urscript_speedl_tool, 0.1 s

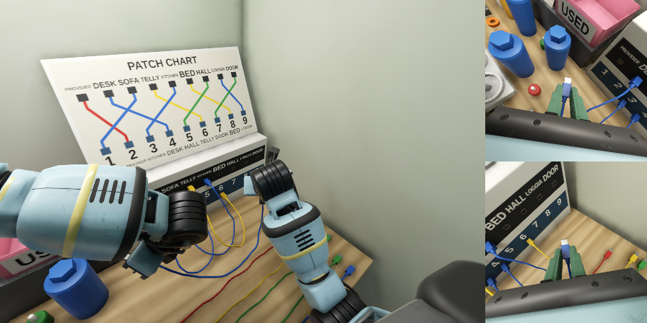R 59 421 469, 0 74 68, 100 0 0, 15. L -228 418 251, -65 75 13, 21 1 98, 15. Base. Head -22 34. Camera 603, 0 56 83, 100 0 0

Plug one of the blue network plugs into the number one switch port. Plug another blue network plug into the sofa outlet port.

speedl(in_tool([-0.018, -0.127, -0.041, 0.42, 0.01, -0.49]), a=5) # right
rq_move(255) # right
speedl(in_tool([0.041, 0.049, 0.013, -0.53, -0.03, 0.58]), a=5) # left
rq_move(255) # left
set_base([0.000, 0.000, 0.00])
set_head([0.00, 0.00])
